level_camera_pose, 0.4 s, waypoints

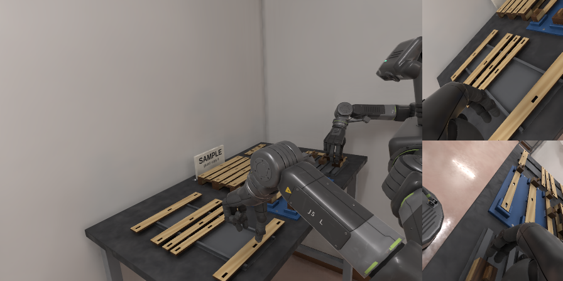R 527 457 1169, -1 100 0, -66 -1 -75, 43, tips 15 18 124, 24 76 125, 6 76 126, -10 40 66, -21 39 59. L 57 373 554, 0 100 0, 53 0 -85, 41, tips 15 -19 125, 24 -75 126, 6 -75 126, -10 -40 66, -21 -39 60. Base. Camera 502, -2 27 96, 100 8 0
R632614542499600500434499425043t500500500i500500500m500500500r500500500l500500500 L514593389500600500553500415041t500500500i500500500m500500500r500500500l500500500 B500500500

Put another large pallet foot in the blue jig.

R632619542500600501434500425043
